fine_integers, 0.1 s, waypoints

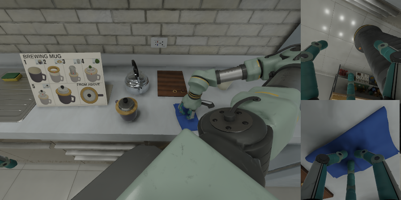R 218 -472 17, 0 0 -100, 12 99 0, 19, tips 0 -18 147, 15 9 147, -15 9 146. L 362 207 253, 0 0 -100, 12 -99 0, 117, tips 0 67 147, 57 -33 147, -57 -33 147. Base. Head -44 48. Camera 79 -54 575, 48 -46 -75, -69 -72 0
21809,-47241,1711,-1908,-31320,44,1898,0,-1769,14664,1539,853,14676,-1466,898,14645,36214,20730,25282,31349,1880,54,11677,0,6653,14703,5747,-3321,14696,-5745,-3299,14705,0,0,0,-7615,8462

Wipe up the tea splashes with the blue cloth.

25573,-44729,1281,-1896,-31364,98,2468,0,-1896,14732,1736,1250,14773,-1721,1152,14816,36226,20669,25288,31279,1877,89,11684,0,6619,14698,5783,-3332,14690,-5780,-3308,14699,-15,26,6,-7583,8456
